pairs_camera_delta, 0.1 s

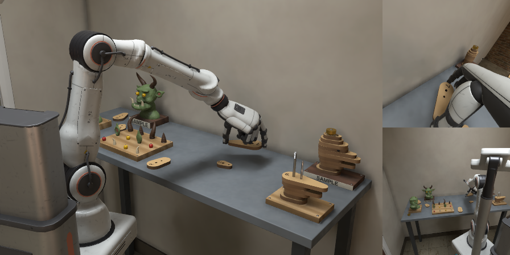R 198 51 1550, 10 76 65, 96 9 -25, 84, tips 21 -6 177, 22 135 178, 9 64 89, -14 60 80, -31 60 72. Base. Camera 1513, -1 -94 -35

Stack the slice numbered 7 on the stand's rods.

position x=-8 y=-10 z=-8 rotation rx=+6.7 ry=-5.0 rz=-3.3 grip=-15 thumb thumb_x=+0 thumb_y=+12 thumb_z=+2 index index_x=+0 index_y=-12 index_z=+1 middle middle_x=+0 middle_y=+0 middle_z=+0 ring ring_x=-1 ring_y=+2 ring_z=-1 little little_x=+1 little_y=+0 little_z=+0 | base forward=+0 left=+0 turn_left=+0.0
